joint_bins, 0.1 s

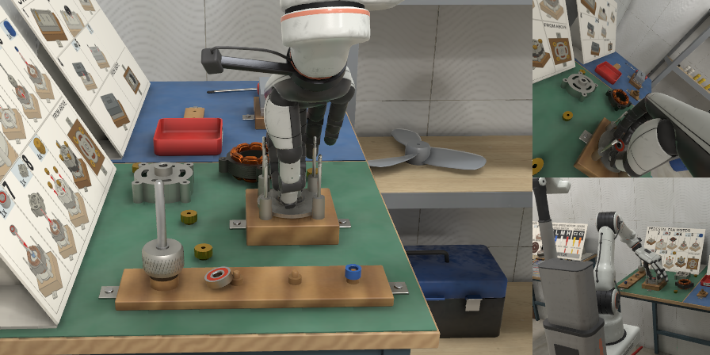R joints -14 23 95 -67 94 93, 614 -10 61, 0 -6 -100, -4 -100 6, 22, tips 22 44 177, 30 88 179, 5 88 178, -20 165 169, -44 151 144. Torso joints 397. Camera 729 882 450, -9 -92 -39, -100 10 0

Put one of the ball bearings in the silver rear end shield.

128 127 127 127 130 126 46 128 128 128 128 129 128 128 129 128 128 128 128 128 127 129 128
